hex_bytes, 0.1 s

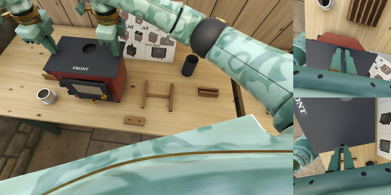R -109 374 375, 0 100 0, 13 0 99, 9. L -360 397 407, 0 100 0, 13 0 99, 8. Base. Head -14 64. Camera 655, 0 90 44, 100 0 0

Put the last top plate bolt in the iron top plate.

80080481E800800800FFF800800800800800800FFF800800800800800
